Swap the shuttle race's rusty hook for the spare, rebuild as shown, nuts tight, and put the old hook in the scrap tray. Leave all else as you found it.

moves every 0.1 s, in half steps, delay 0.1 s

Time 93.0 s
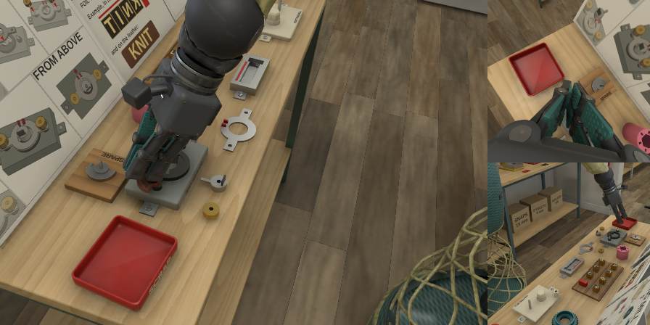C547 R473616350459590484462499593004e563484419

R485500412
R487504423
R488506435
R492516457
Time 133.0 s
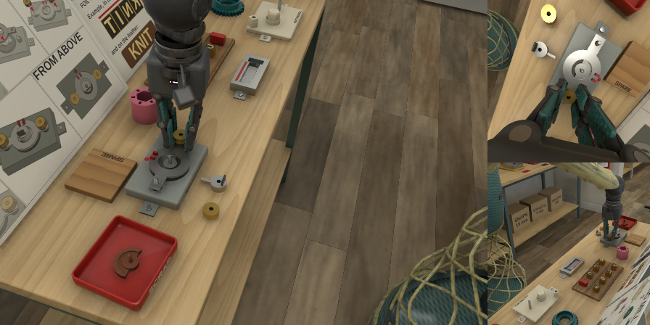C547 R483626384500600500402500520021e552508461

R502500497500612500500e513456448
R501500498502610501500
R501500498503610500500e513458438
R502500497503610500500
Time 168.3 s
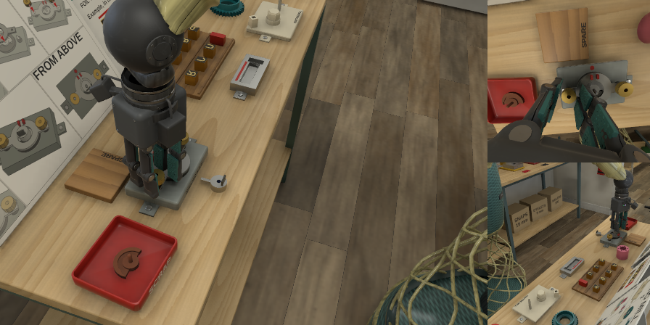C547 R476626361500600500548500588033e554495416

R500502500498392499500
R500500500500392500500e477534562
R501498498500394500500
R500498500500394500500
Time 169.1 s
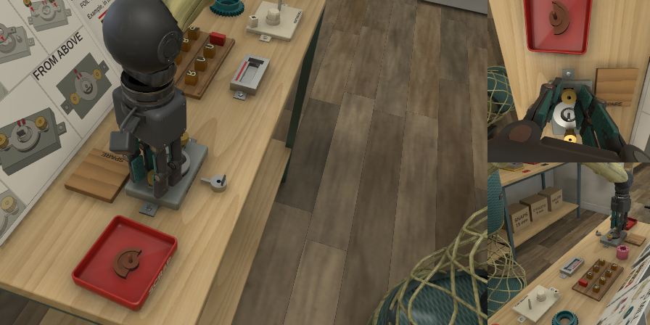C547 R476626361500600500413500549033e546509439

R501500498500392500500
R500500500498394499500
R500500500500394500500e488538531
R501498498500394500500
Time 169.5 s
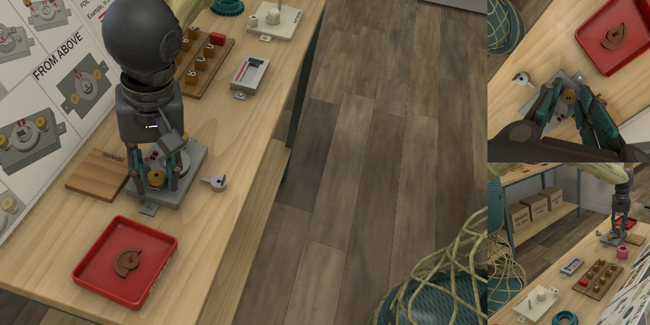C547 R476626361500600500405500469033e543517447

R501500498498396499500
R501500498498396499500e491534523
R501500498500398500500
R500500500500398500500e491532519
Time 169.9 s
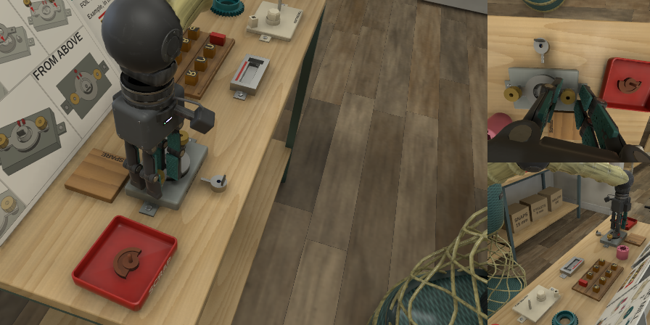C547 R476626361500600500456500410033e540524452

R501500498500398500500
R500500500500416500467
R500500500500456500500e497516510
R501500498500486500500
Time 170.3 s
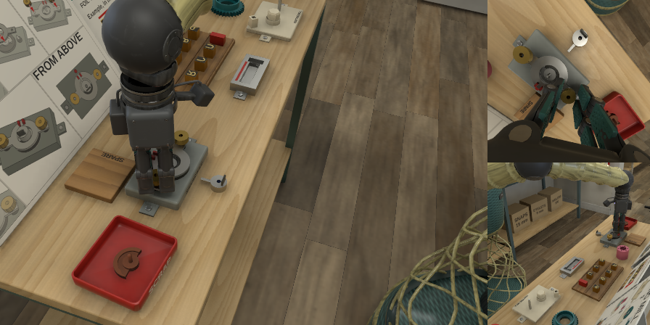C547 R476626361500600501521501402022e539530456

hold
hold
hold
hold
R501500498500544500500
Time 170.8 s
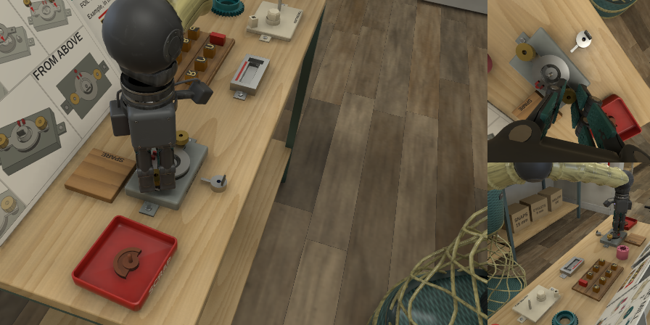C547 R476626361500600501524501403021e539531456

R501500498500588500500
R501500498500604500500e506474485
R501500498500604500500
R501500498500604500500e507470480
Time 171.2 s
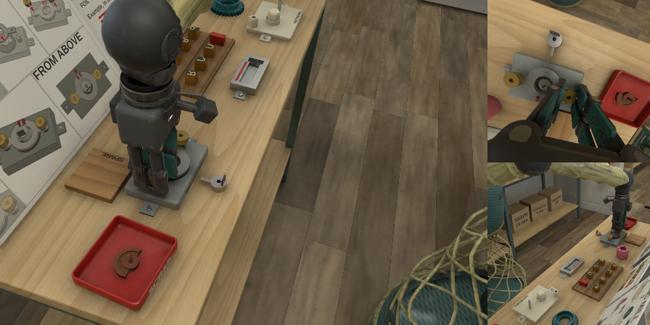C547 R476626361500600500453500412021e540525453

R501500498502604501500
R501500498502604501500e509468477
R501500498502606501500
R501500498502610501500e511464468
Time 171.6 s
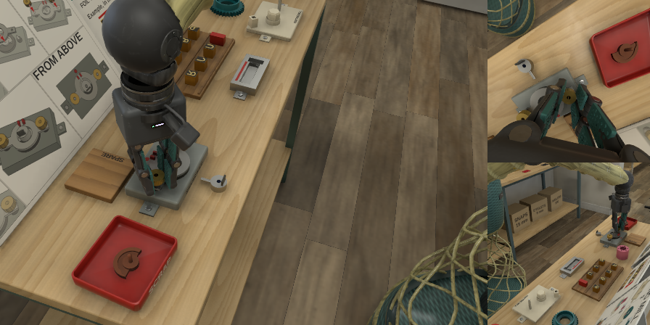C547 R476626361500600500404500473021e542518448

R501500498502610501500
R501500498502608501500
R501500498502608501500e515462459
R501500498501608498500
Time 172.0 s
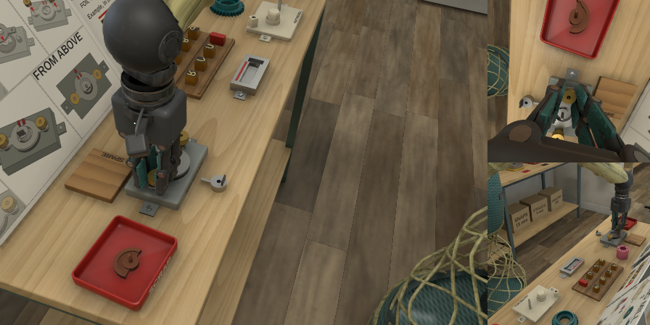C547 R476626361500600500410500544021e544511442

R501500498500608500500
R501500498502608501500e518462449
R501500498503610500500
R501500498503610500500
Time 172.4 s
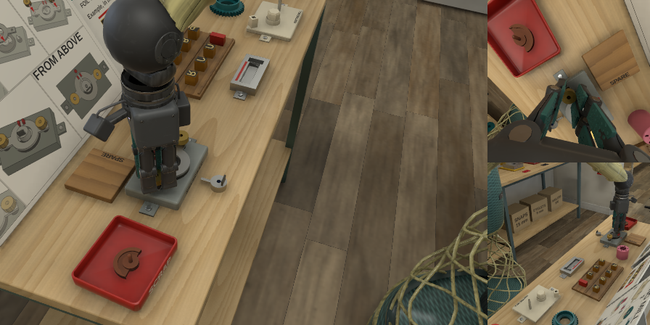C547 R476626361500600499483501599021e549501429

R501500498503608500500e522466436
R501500498503606500500
R501500498503608500500
R501500498503610500500e526476427
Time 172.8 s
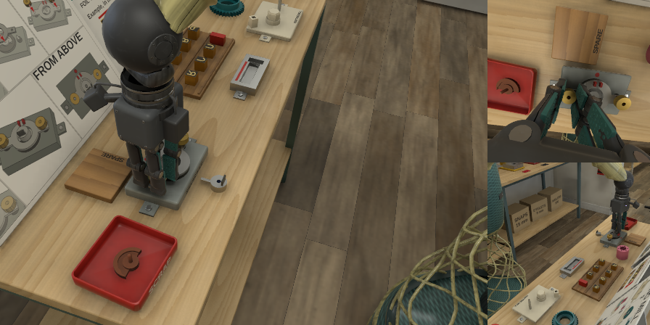C547 R476626361500600499553501585021e553496419

R501498498503610500500
R501498498503608500500e525484424
R501498498503608500500
R501498498503608500500
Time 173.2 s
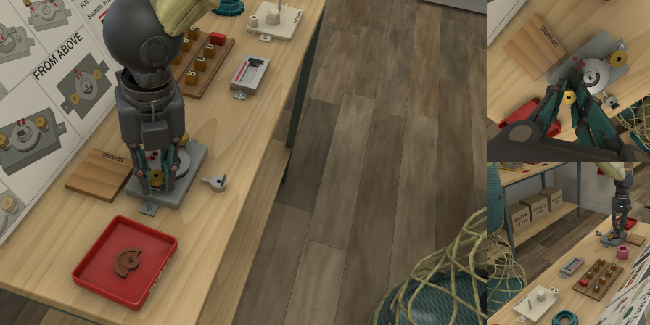C547 R476627361500600499600500507021e559491399

R501498498503606500512e525496424
R501498498502572501500
hold
R502500501501470498500
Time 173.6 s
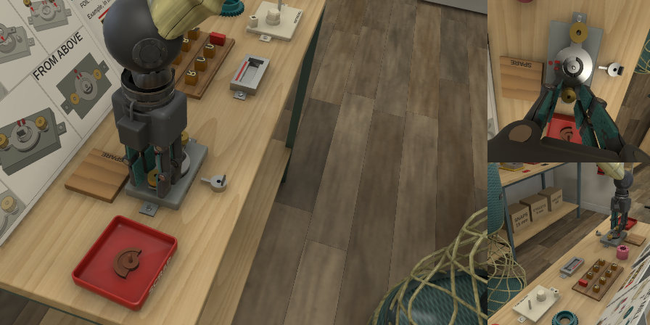C547 R476626361500600500589500455033e563490389

R502502501501420498500
R499502502500396500500e474506573
R500500500500392500500
R500498500498394499500
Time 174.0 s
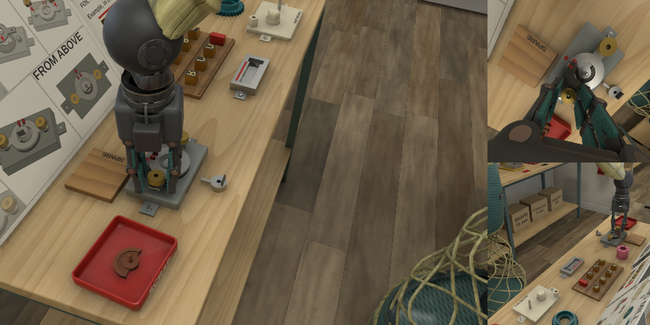C547 R476627361500600500599500514033e560491398

R501498498498392499500e473518577
R500500500500392500500
R500500500500392500500e474526570
R501500498498394499500
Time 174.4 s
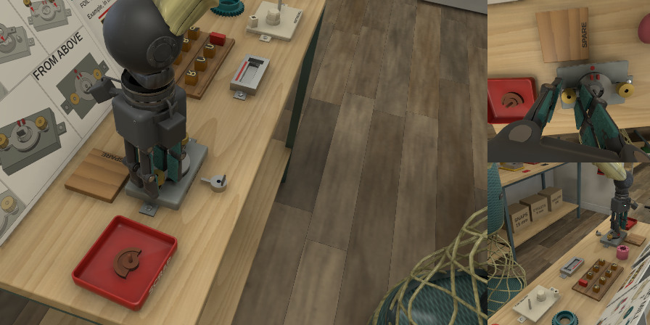C547 R476626361500600501547499588033e553496417

R500500500498394499500
R500500500500394500500e478534561
R501500498500392500500
R500500500498394499500
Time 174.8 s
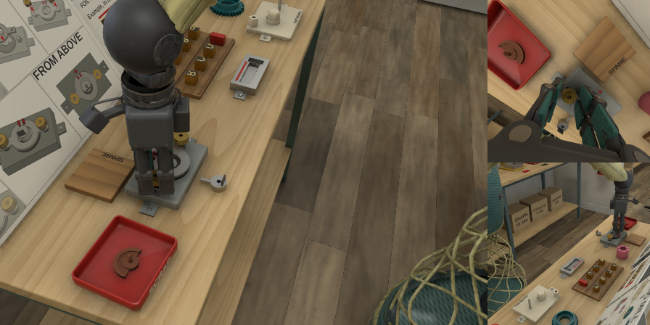C547 R476626361500600500477500597033e549501428

R500500500498394499500e480540552
R500500500500392500500
R500502500500394500500e483542544
R501500498500392500500
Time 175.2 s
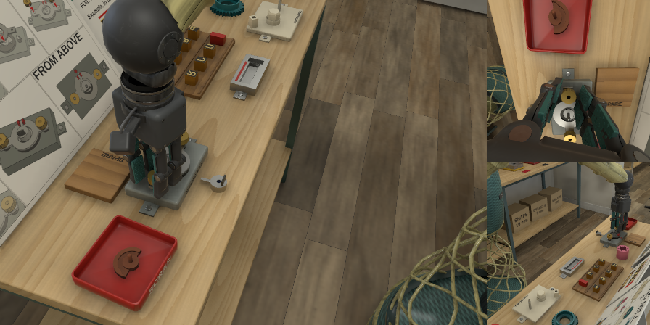C547 R476626361500600500413500549033e545509439

R501500498498392499500
R501500498498392499500e487540535
R500500500500392500500
R500500500500396500500e488536526
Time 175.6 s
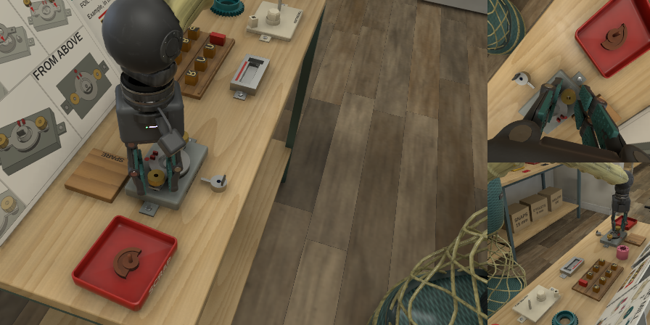C547 R476626361500600500405500469033e542518448

R501500498500396500500
R501502498500398500500e492532521
R500500500498398499500
R500500500498398499500e491532519
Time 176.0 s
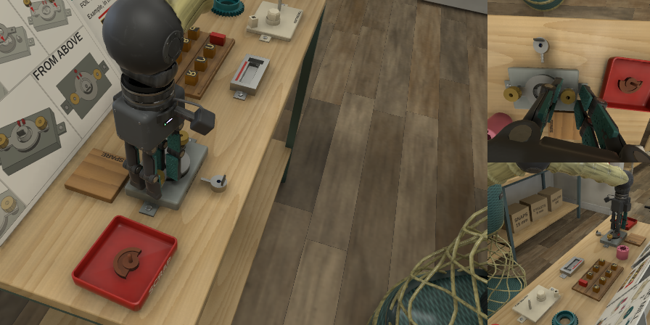C547 R476626361500600500456500410033e540525453

R500498500500398500500
R501500498500416500467e495524514
R501500498500456500500
R501500498500486500500
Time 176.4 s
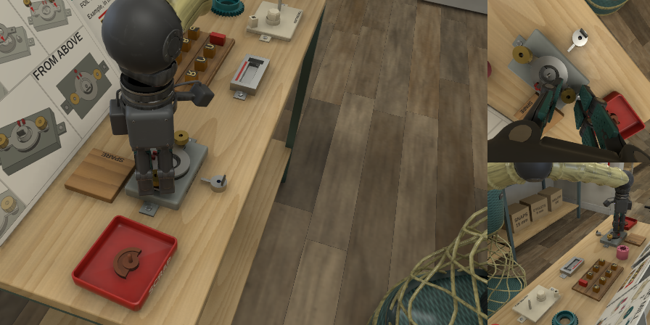C547 R476626361500600500522500403022e539532457

hold
hold
hold
hold
R501500498500544500500e509460477
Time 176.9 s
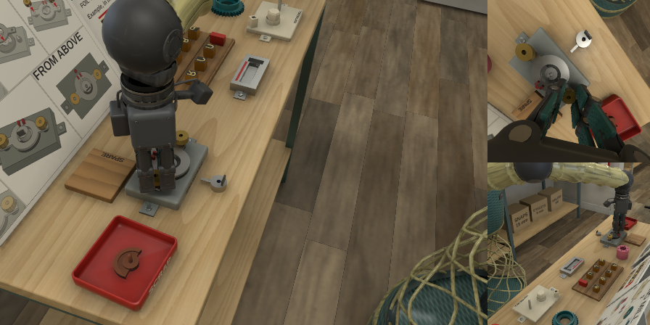C547 R476626361500600500524500403021e539532457

R501500498500588500500
R501500498502602501500
R501500498502604501500
R501500498502606501500e509466474
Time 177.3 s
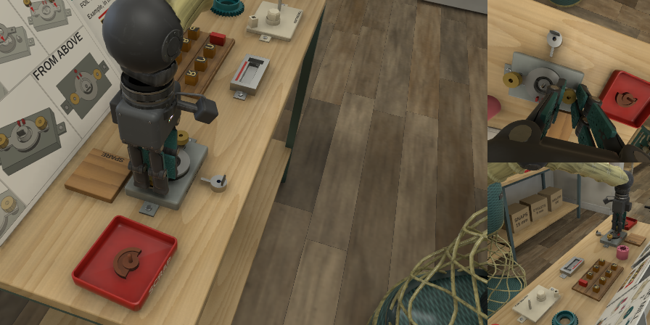C547 R476626361500600500462500407021e541523452

R501500498503608500500
R501500498501608498500
R501500498500608500500e513464465
R501500498502610501500
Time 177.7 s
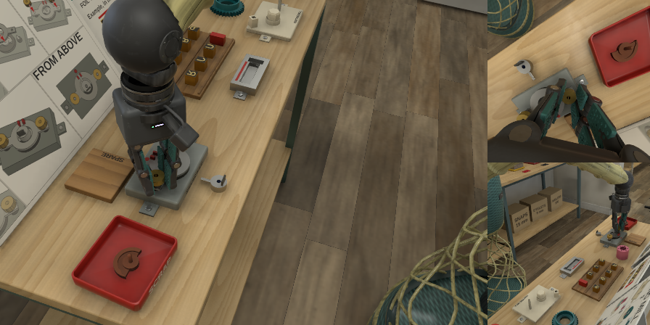C547 R476626361500600500406500465021e543515445

R501500498503608500500e513464458
R501500498503608500500
R501500498502608501500
R501500498502608501500e519462447
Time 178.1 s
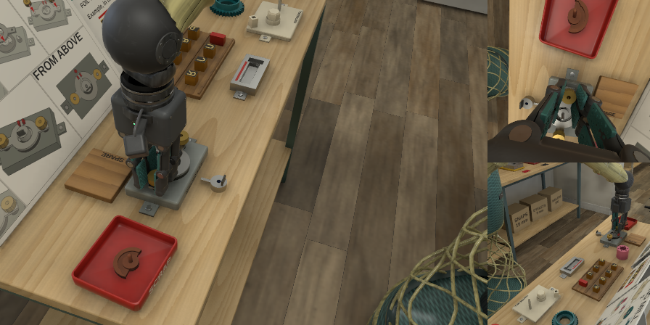C547 R476626361500600500411500546021e546507437

R501500498502608501500
R501500498502608501500
R501500498503610500500e522468436
R501500498503610500500
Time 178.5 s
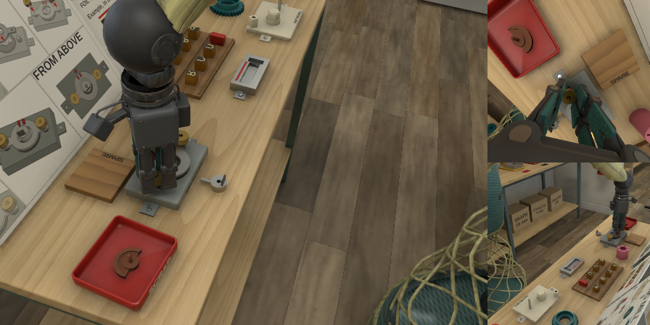C547 R476627361500600499475501597021e551499424

R501500498503608500500
R501498498502608501500
R501498498503608500500e525480429
R501498498503608500500
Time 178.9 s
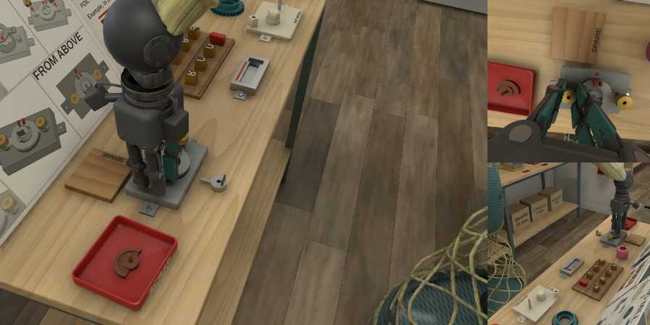C547 R476627361500600499555500584021e556493410

R501498498503608500500
R501498498503606500500
R501498498503608500500e526498427
R501498498503602500500e520500443
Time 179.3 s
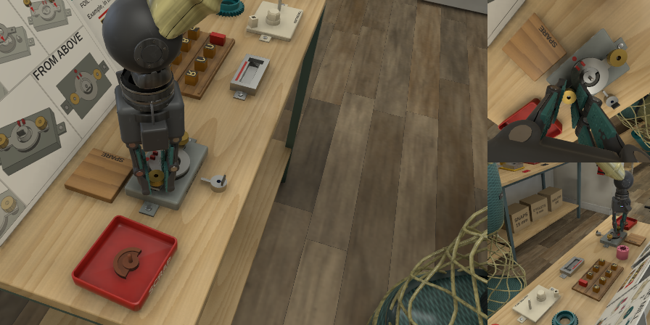C547 R476627361500600500600500505021e562490390

R501498498502594501500
R501498498502572501512
hold
R501498498502484501500
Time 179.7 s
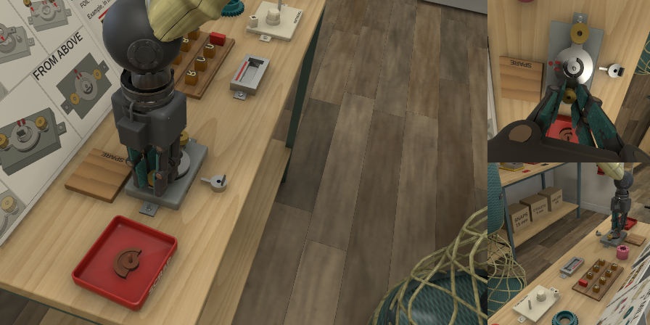C547 R476627361500600500590500456027e565491381

R500500503500434500500e483496550
R500502503500402500500
R500500503500392500500
R501500498501392498500e472506579
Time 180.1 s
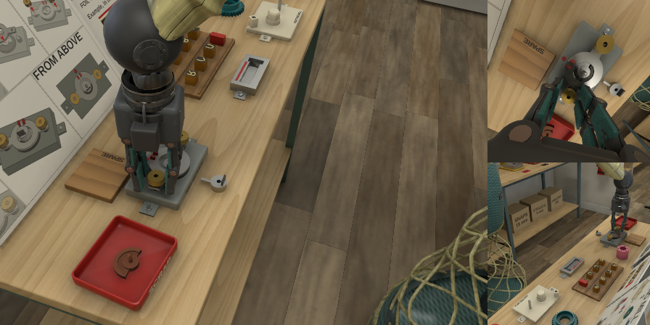C547 R476627361500600500598500518033e561490393

R501500498500392497500
R499500502498392499500
R499500502498394499500
R501498498498392499500
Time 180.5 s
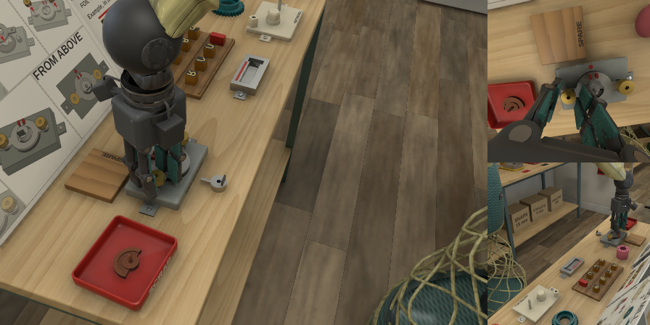C547 R476627361500600500562500579033e557492406

R501500498498394499500e474526573
R500500500500394500500
R500500500500394500500
R501500498498392499500e477536565
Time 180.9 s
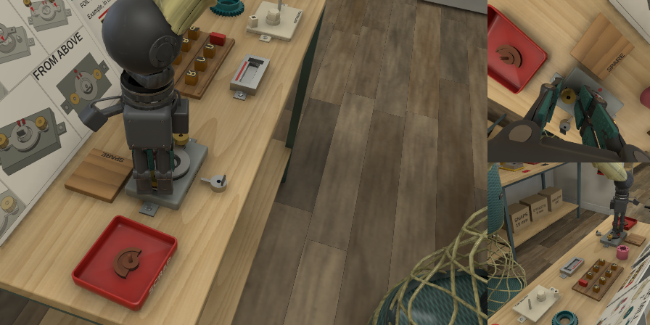C547 R476627361500600501474499596033e551499424

R501500498498392499500
R499500502498392499500e479538559
R500500500500394500500
R501500498500394500500e482540549
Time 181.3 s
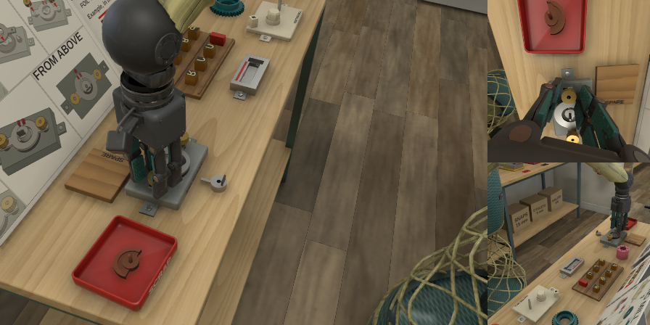C547 R476626361500600500416500555033e547505434

R502500497498392499500
R500500500498394499500
R500500500500392500500e487538535
R501500498500392500500
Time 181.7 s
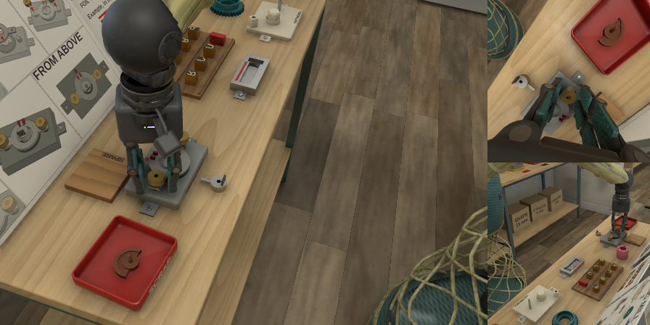C547 R476626361500600500406500465033e543516445

R501500498498392499500
R500500500498394499500e489538529
R500500500500396500500
R500502500500396500500e491534523
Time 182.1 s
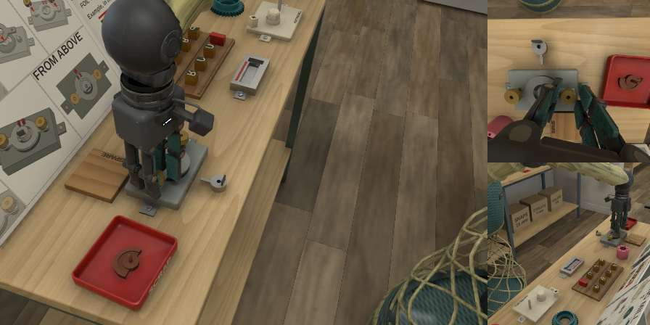C547 R476626361500600500452500412033e541522450

R501500498498396499500
R500500500498412499467
R500500500500448500500e496516509
R501500498500480500500
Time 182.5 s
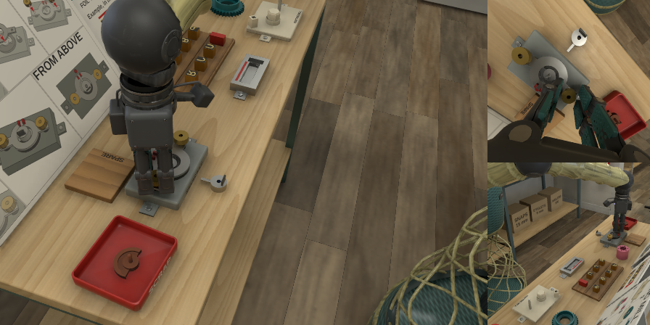C547 R476626361500600500520500402023e540528454

hold
hold
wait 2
R501500498500546500500
R501500498500590500500e506476485
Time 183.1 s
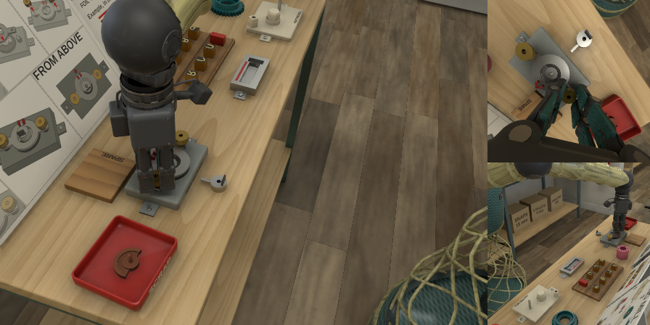C547 R476626361500600500524500403021e539529455

R501500498500602500500
R502500497502602501500e509470481
R502500497502604501500
R502500497500604500500
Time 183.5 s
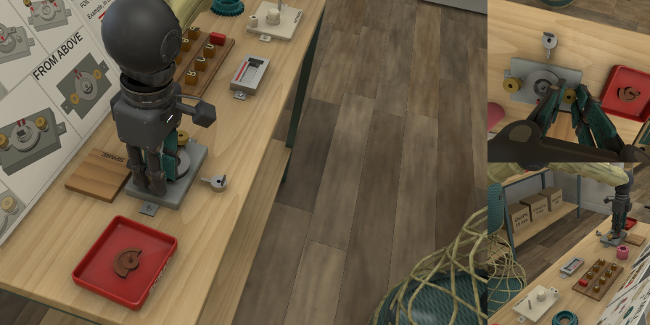C547 R476626361500600500453500412021e541523451

R502500497502604501500e510466473
R501500498502608501500
R501500498500608500500
R501500498500608500500e514464461
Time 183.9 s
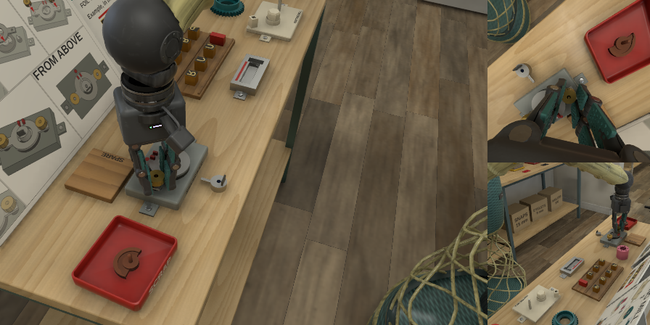C547 R476627361500600500404500473021e543515445

R502500497502608501500
R501500498503610500500e515462452
R501500498503610500500
R501500498502610501500
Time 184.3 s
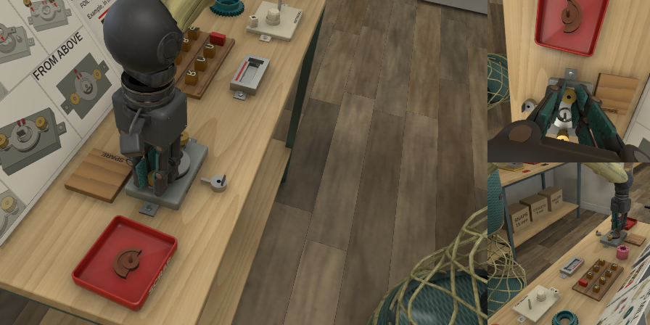C547 R476627361500600500416500554021e546507436

R501500498502608501500e520466443
R501500498503608500500
R501500498503608500500
R501500498503608500500e522470432
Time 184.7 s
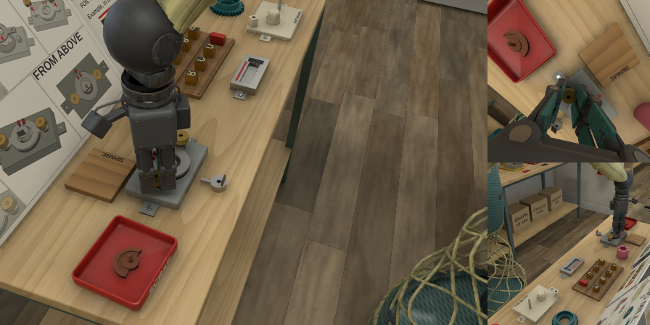C547 R476627361500600499483501599021e551499424

R501500498503610500500
R501500498503608500500
R501500498503608500500e524482426
R500500500503610500500
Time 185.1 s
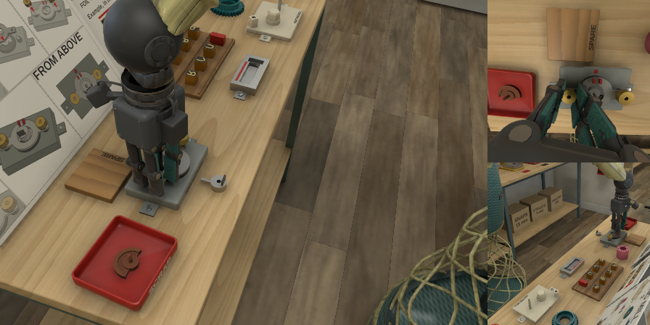C547 R476627361500600499562501579021e556493409

R500500500503608500500
R500500500503608500500e525494422
R501498498502578501500
R501498498502532501500
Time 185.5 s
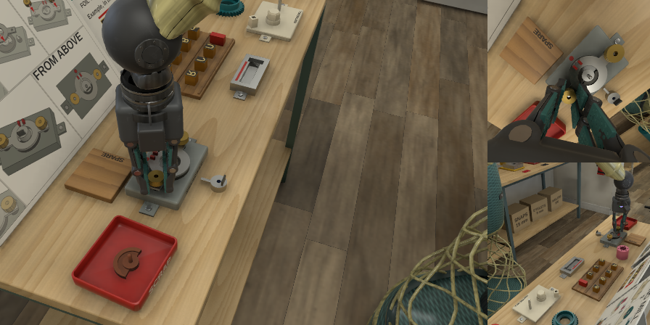C547 R476627361500600500600500501021e562490391

hold
hold
R502498501500536500500
R501498498500570500500
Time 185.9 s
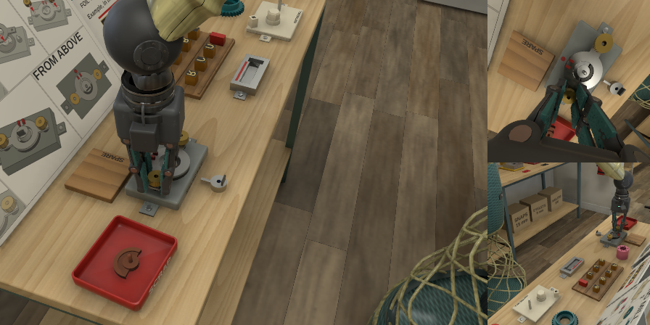C547 R476627361500600500600500494021e562490390

R501498498500582500500e517504446
R501498498500578500500
R501498498502554501500
R501498498502528501514
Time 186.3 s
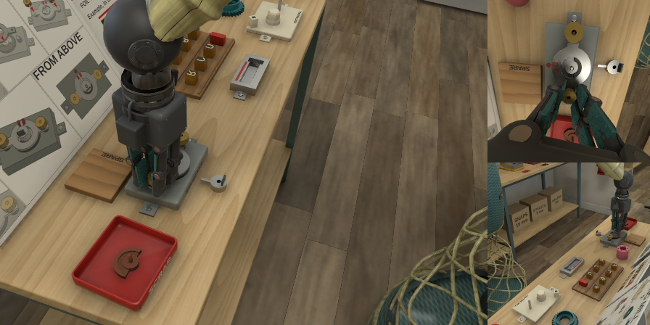C547 R476627361500600500584500445021e565491380

hold
R501498498501506498500
hold
R500502503500502500500
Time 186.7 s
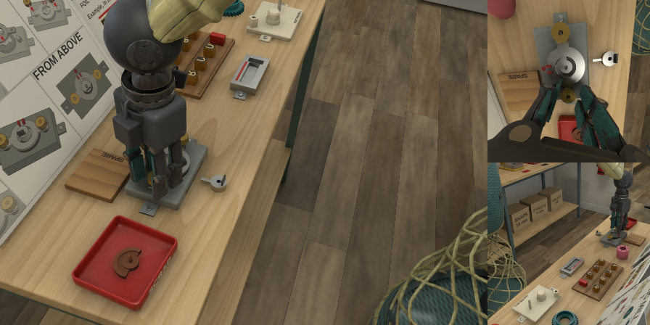C547 R476627361501600500576500435035e566492377

hold
R500498500
hold
hold
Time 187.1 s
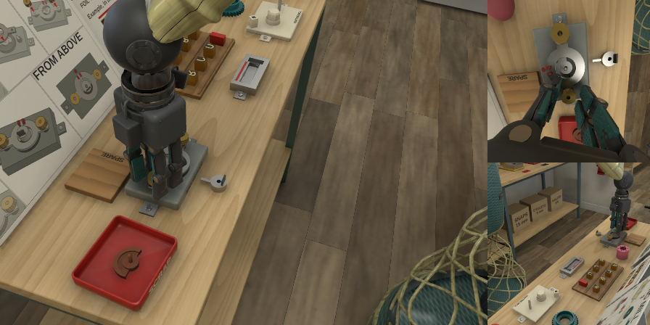C547 R476627361500600500576500435035e566491377

R500496500
R502490501
R503482500
R503476500500496500508
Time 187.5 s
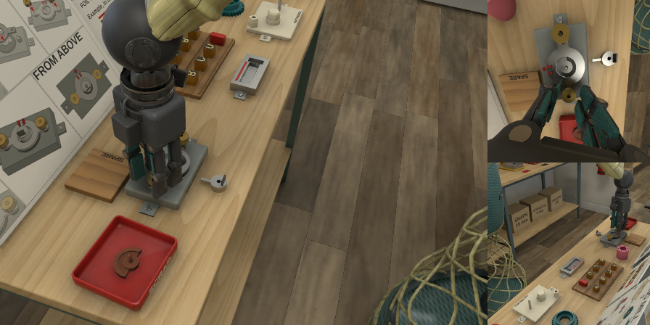C547 R476626361500600500576500435035e567491377

R510476503500474500500e508480526
R521480505500448500500e506474546
R535488510500424500500e505470561
R545494513500406500500e503468574
